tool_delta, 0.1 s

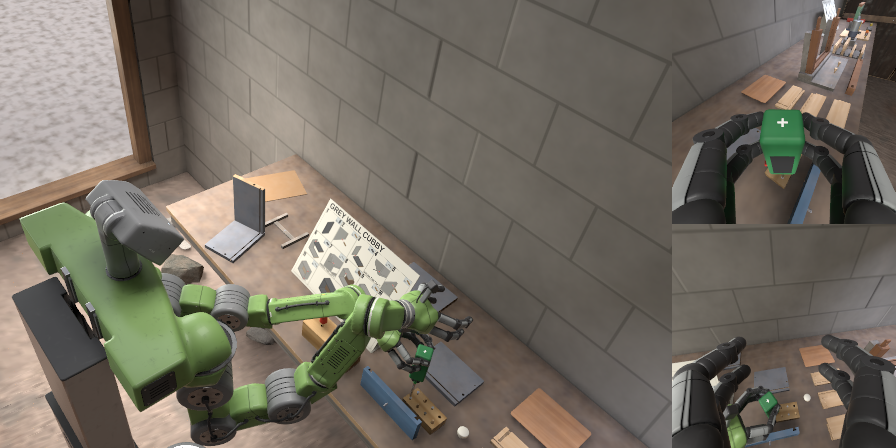R 346 1038 868, 78 42 46, 51 0 -86, 84, tips 19 -50 147, 18 50 146, -18 50 147, -18 -49 147. L 341 1302 922, 83 47 -30, -35 1 -94, 35, tips 18 24 146, 18 -27 146, -18 -27 146, -18 24 146. Base. Camera 2340, 6 67 74, 100 -8 0

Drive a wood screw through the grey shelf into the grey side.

R500500499500500500501t500500500i500500500m500500500r500500500 L500499500500500500485t500463480i500551470m500551469r500452470 B500500500
